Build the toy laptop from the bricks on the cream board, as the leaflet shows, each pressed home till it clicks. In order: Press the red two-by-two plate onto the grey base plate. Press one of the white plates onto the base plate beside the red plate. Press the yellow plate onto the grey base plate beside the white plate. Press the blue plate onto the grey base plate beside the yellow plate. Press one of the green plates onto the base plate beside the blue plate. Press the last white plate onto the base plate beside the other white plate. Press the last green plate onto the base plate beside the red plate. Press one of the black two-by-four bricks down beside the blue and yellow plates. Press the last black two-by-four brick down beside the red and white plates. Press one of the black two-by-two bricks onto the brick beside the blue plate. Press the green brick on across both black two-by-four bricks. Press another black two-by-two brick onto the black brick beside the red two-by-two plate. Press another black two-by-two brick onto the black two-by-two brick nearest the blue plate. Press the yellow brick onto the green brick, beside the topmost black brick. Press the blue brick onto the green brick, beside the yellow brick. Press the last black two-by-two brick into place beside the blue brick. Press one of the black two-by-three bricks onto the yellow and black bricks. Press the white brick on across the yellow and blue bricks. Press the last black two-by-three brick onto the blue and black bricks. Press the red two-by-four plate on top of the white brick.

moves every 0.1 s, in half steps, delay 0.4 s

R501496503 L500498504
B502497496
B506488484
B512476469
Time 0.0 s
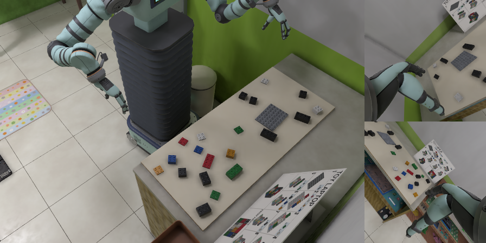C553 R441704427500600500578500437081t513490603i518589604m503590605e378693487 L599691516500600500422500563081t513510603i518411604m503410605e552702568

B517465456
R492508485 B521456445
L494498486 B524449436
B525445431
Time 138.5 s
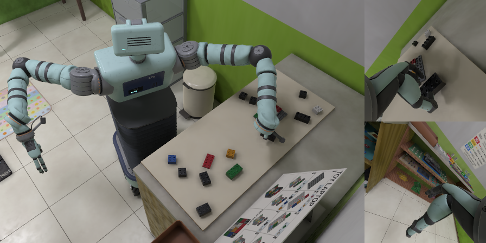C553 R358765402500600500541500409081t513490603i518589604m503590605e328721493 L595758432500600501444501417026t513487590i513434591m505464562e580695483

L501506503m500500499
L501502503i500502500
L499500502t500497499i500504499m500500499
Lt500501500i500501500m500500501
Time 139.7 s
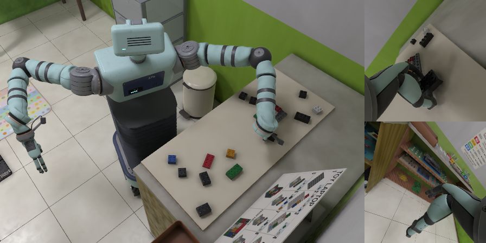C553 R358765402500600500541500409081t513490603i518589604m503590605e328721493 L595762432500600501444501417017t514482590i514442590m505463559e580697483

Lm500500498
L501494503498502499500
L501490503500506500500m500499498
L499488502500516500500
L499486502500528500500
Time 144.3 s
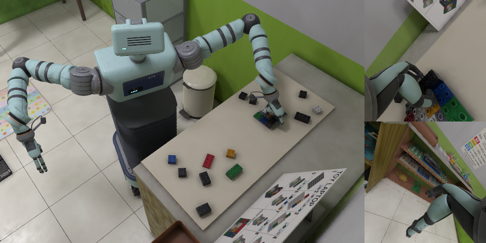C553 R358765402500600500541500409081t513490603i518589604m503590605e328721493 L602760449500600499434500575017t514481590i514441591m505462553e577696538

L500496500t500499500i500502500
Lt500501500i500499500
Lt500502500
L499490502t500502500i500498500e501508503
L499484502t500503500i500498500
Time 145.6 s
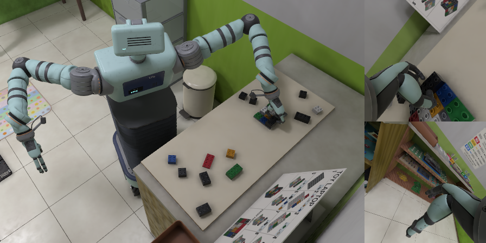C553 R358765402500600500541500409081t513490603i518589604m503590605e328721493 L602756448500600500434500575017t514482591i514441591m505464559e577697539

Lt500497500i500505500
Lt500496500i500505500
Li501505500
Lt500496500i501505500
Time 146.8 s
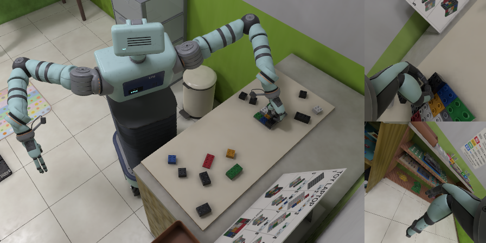C553 R358765402500600500541500409081t513490603i518589604m503590605e328721493 L602755449500600501434499575000t515471591i516457592m505464562e577697539

Lt500498498i501504498m500500497
L499500502
L499504502m500500497
L499506502m500500498
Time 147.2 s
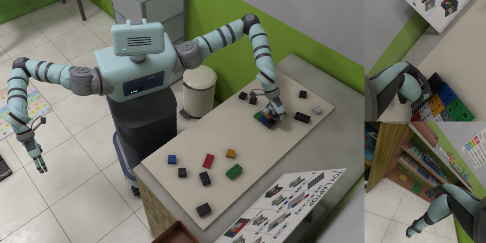C553 R358765402500600500541500409081t513490603i518589604m503590605e328721493 L602755449500600501434499575000t515466591i516457592m505464562e577697539

L500510500
L499514502t501495497i501505496
L499520502t502488494i502511492m500500499
L500526500t503482489i503516487m500500498
L502530501i503517487m500500497
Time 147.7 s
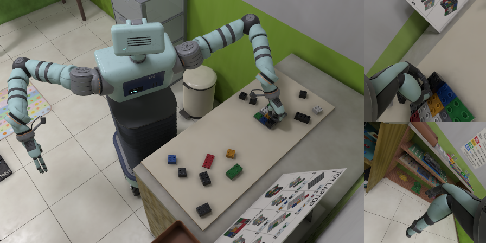C553 R358765402500600500541500409081t513490603i518589604m503590605e328721493 L602756449500600501434500575000t514467590i516458592m505464558e577696538

L502532501
L502534501m500500498
L504530502m500499498
L504510502
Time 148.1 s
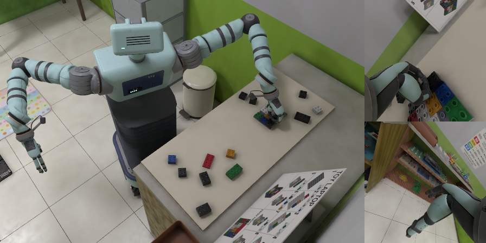C553 R357765402500600500541500409081t513490603i518589604m503590605e328721493 L602757448501600500434500575000t514466588i517459590m505464557e578696538

L502490501i503516488
L502482501t503490494i502509493m500500501
L499480502t501503500i499494499m500501504
L497484505t501513500i498483500m500500505
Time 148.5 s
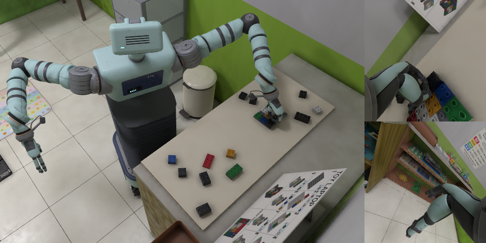C553 R357765402501600500541500409081t513490603i518589604m503590605e328721492 L602758448501600500434501575000t513466588i516458590m505463554e578696537

Lt501515502i498483501m500500504
Lt500512502m500500502
Lt500506501m500500504
hold
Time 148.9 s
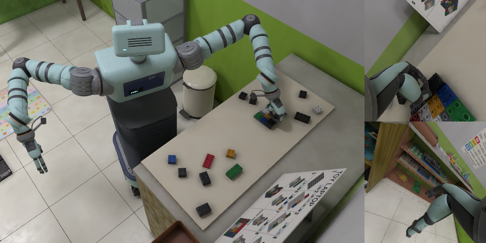C553 R358765401500600501541500409081t513490603i518589604m503590605e328721493 L603756448500600501434499575000t513466589i516459591m505463554e577696538

Lm500500503
L499494502500498500500t499505500i499495500
L499492502500494500500t499508500i499492500
L502490501498484499500
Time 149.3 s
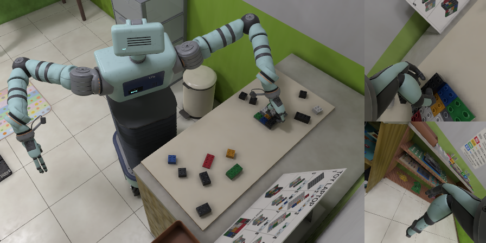C553 R358765402500600500541500409081t513490603i518589604m503590605e328721493 L602755448500600501434500575015t514480591i514441591m505463559e577696538

L505488503498472499500
L510490503500464500500t500501500
L514492503500462500500
L520494506500464500500
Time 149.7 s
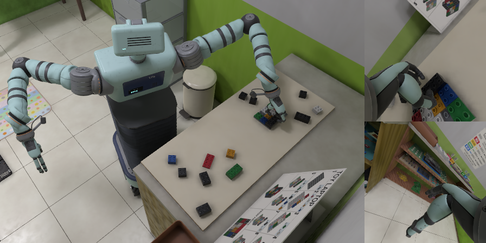C553 R358765402500600500541500409081t513490603i518589604m503590605e328721493 L602754449500600501433499574022t514484591i514437592m505463562e577696538

L522494505500464500500
L526496507500462500500
L528498506501462498500
L530498507501464498500
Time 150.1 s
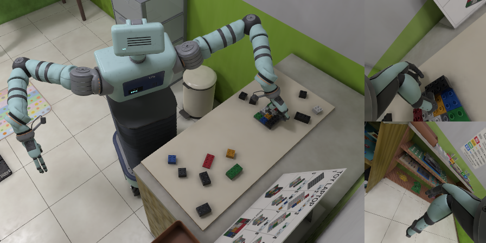C553 R358765402500600500541500409081t513490603i518589604m503590605e328721493 L605752449500600500417500555027t513488591i513433591m505463562e578695536

L532500508500464500500
L532500508500462500500
L533500506501462498500
L533502506501464498500
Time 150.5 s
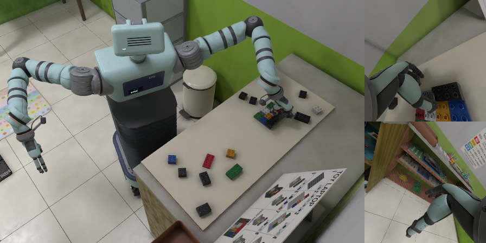C553 R358765402500600500541500409081t513490603i518589604m503590605e328721493 L610752450500600500404500530027t513488591i513433591m505463562e580695531

L532502508500464500500
L532502508500464500500
L532502508501464498500e504496462
L530502507501464498500
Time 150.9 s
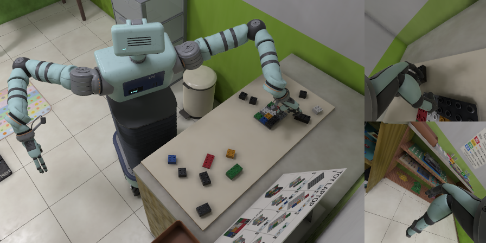C553 R358765402500600500541500409081t513490603i518589604m503590605e328721493 L618753451500600500400500501027t513488591i513433591m505463562e582695525

L527500505499462497500
L524500506501462498500
L523500508500464500500
L521502507500464500500
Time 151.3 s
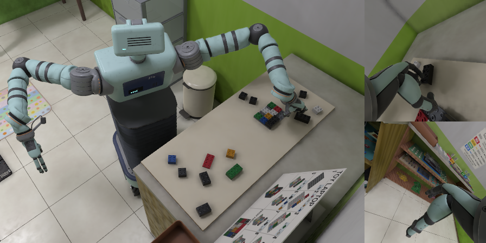C553 R358765402500600500541500409081t513490603i518589604m503590605e328721493 L625754453499600500404499474027t513488591i513433591m505463562e583695518

L520502506501464498500
L516500504501464498500
L514500503498464499500
L514500503500464500500
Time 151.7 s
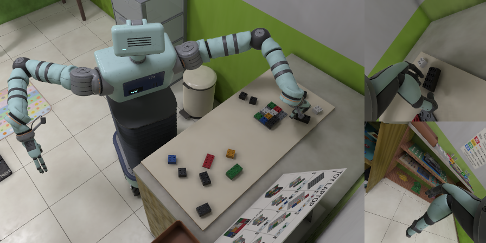C553 R358765402500600500541500409081t513490603i518589604m503590605e328721493 L631755454500600500415500448027t513488591i513433591m505463562e584695510

L512500504501462498500
L507502504501468498500
L505504503500480500500
L503502504500490500500
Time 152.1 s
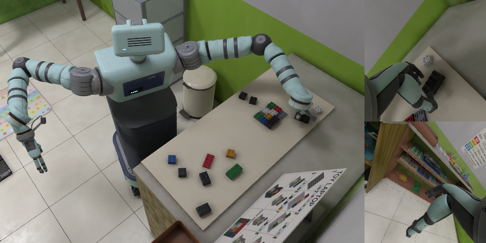C553 R358765402500600500541500409081t513490603i518589604m503590605e328721493 L635755454500600500433500426027t513488591i513433591m505463562e584696501

hold
L499496502
hold
hold
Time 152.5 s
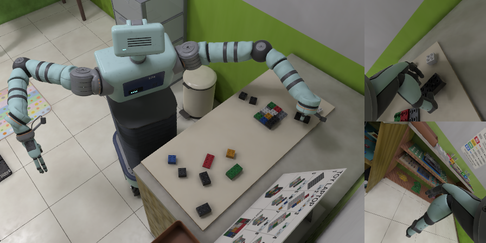C553 R358765402500600500541500409081t513490603i518589604m503590605e328721493 L637757455500600501452500412027t513488591i513433591m505463562e584698494

L498502504t500499500i500501500
L496508507
L496510507
L498510504
L499510502
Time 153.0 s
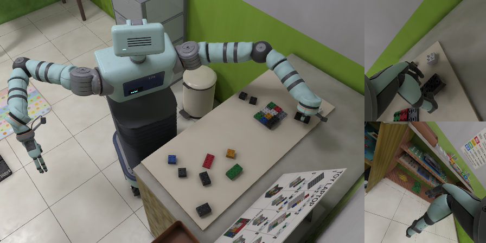C553 R358765402500600500541500409081t513490603i518589604m503590605e328721493 L637757455500600501453501412027t513488591i513433591m505463562e583698493

L499510502t500498500i500502500
L499508502
L499506502t500499500i500502500
Li500502500
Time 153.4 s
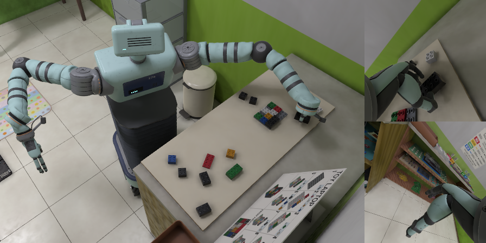C553 R358765402500600500541500409081t513490603i518589604m503590605e328721493 L637759455500600501453500412026t513487591i513434591m505463562e584699494

Lt500497499i500504499m500500498
Lt500497500i500503500m499500500
Lt501496500i501505500m500500501
Li501505500m500500501
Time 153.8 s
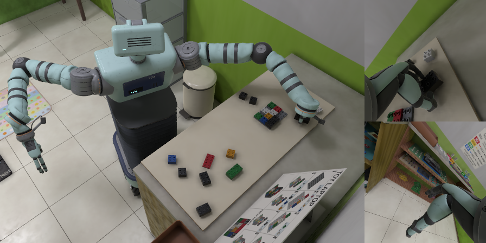C553 R358765402500600500541500409081t513490603i518589604m503590605e328721493 L637762455500600501453501412024t513485591i513436591m505463562e584700494

Li501505500
Lt500500499i500501500
Lt500497499i500502499m500500498
Lt500494498i501505497m500500497
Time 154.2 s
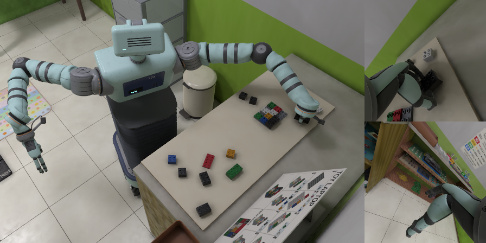C553 R358765402500600500541500409081t513490603i518589604m503590605e328721493 L637762455500600501453501412019t513483590i514439591m505463562e584700494

Li501505498
Lt500494499i501507498m500500497
hold
Lm500500497
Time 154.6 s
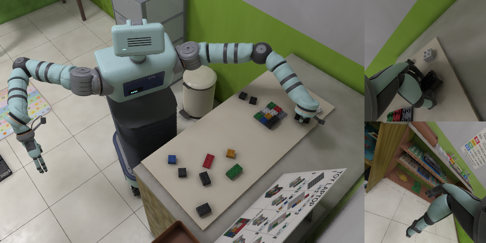C553 R358765402500600500541500409081t513490603i518589604m503590605e328721493 L637762455500600501453500412018t514483590i514441592m505463562e584700494

hold
L499498502
L499496502500502500500m500500498
L499490502500506500500
L499482502500512500500
L496472503500522500500m500500498
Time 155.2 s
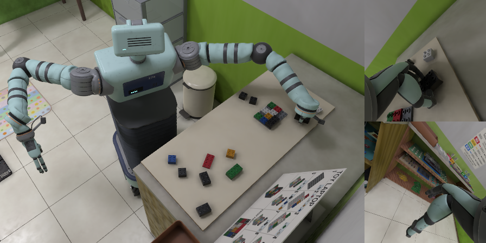C553 R358765402500600500541500409081t513490603i518589604m503590605e328721493 L637762455500600501453500412016t514481591i514442592m505463557e584700494

L492462503500530500500
L487454502498536499500
L482448504500538500500
L479442505500536500500
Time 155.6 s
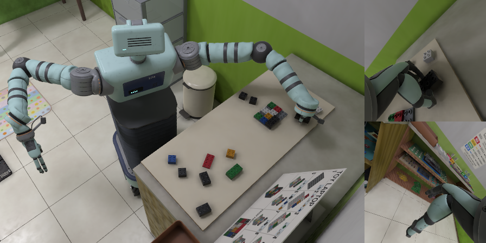C553 R358765402500600500541500409081t513490603i518589604m503590605e328721493 L637760455500600501449501414016t514481591i514442592m505463555e584699495

L477438506500536500500
L473438504500536500500
L472440506499536502500
L472440506501536503500
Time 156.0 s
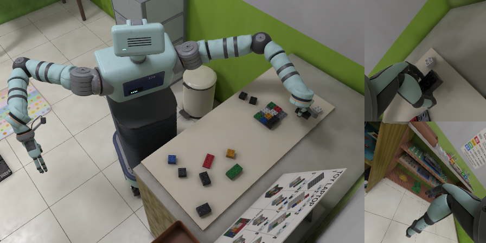C553 R358765402500600500541500409081t513490603i518589604m503590605e328721493 L635751456500600501428501430016t514481591i514442592m505463553e584695505

L472440506502536501500
L470440505500536500500
L470442505500536500500
L465456506500536500500
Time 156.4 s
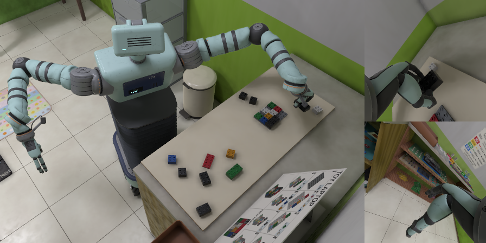C553 R358765402500600500541500409081t513490603i518589604m503590605e328721493 L629738456500600500412500453016t514481591i514442592m505463553e582692516

L460478506500536500500
L470514505501536503500
L482546504501536503500
L489560503499538502500
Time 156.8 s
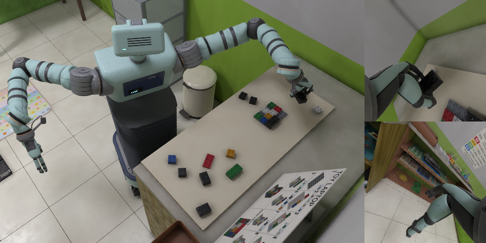C553 R358765402500600500541500409081t513490603i518589604m503590605e328721493 L623726457501600500402501479016t514481591i514442592m505463553e581692525

L494562503499538502500
L495560504500536500500
L496558503498536499500e493522526
L496554503497536501500
